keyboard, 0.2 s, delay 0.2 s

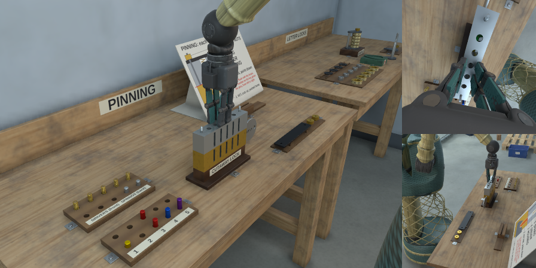R 46 392 855, 1 100 0, 76 -1 -65, 20. Camera 564, 0 46 89, 100 1 0

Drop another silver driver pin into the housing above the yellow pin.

> a10 r24 s5 z7
